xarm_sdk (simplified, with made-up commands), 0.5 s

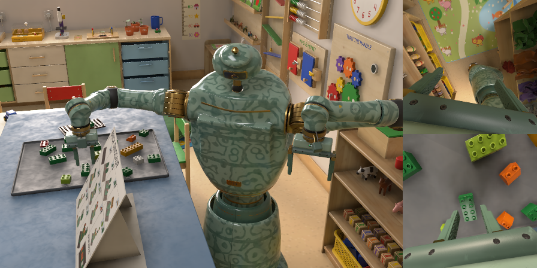R 373 -523 51, 0 1 -100, -52 85 1, 45. L 393 299 164, 0 0 -100, 0 -100 0, 110. Base. Camera 1686 395 893, -85 -30 -43, -33 95 0
right.set_servo_cartesian([373.2, -523.2, 50.7, 179.2, 0.2, -148.4])
right.set_gripper_position(347)
left.set_servo_cartesian([392.9, 299.4, 163.5, 180.0, 0.0, 0.0])
left.set_gripper_position(850)
base.move(0.0, 0.0, 0.0)

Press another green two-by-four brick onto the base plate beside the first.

right.set_servo_cartesian([374.4, -522.0, 49.8, 179.2, 0.5, -148.3])
left.set_servo_cartesian([392.8, 299.3, 163.5, 180.0, 0.0, 0.0])
